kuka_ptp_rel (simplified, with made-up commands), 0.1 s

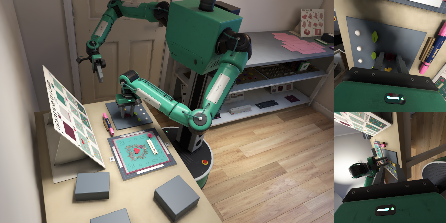R joints 35 79 -63 112 -36 34 1, 487 -282 944, 29 85 -44, -15 -41 -90, 31. L joints 52 14 -71 99 54 -102 146, 499 -19 873, 0 0 -100, 95 -31 1, 36. Torso joints 692. Base. Camera 1092 727 1666, -61 -50 -62, -71 69 14

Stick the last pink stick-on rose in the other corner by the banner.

L: PTP_REL {A1 0.01, A2 -0.02, A3 -0.01, A4 -0.06, A5 0.03, A6 -0.06, A7 0.00}
L: GRIP(22.0)
